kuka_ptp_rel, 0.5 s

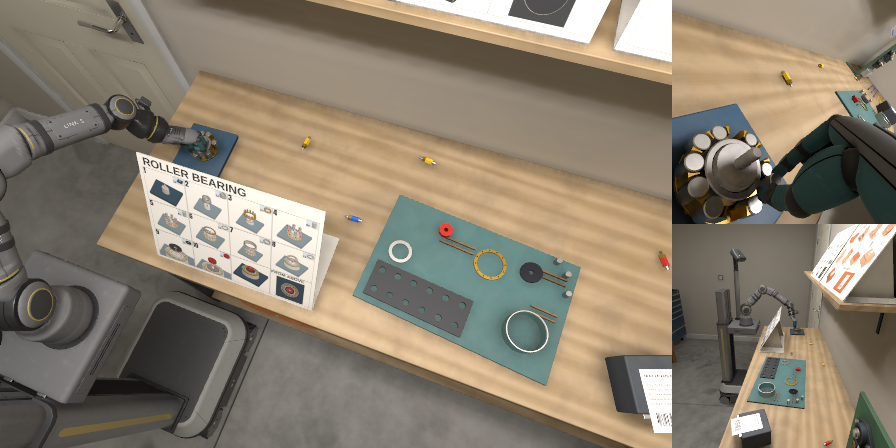R joints -20 35 -27 91 -31 46 90, 555 -109 940, 2 -4 -100, 33 -94 5, 3, tips 14 29 105, 13 51 105, 6 37 55. Torso joints 544. Base. Camera 159 -698 1871, 32 18 -93, 35 -93 -5

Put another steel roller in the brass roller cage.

PTP_REL {A1 0.05, A2 0.03, A3 -0.04, A4 0.10, A5 -0.02, A6 -0.16, A7 0.01}
GRIP(0.0)
SET_thumb({thumb_x -0.9, thumb_y -1.1, thumb_z 0.0})
SET_index({index_x -1.1, index_y 1.5, index_z 0.4})
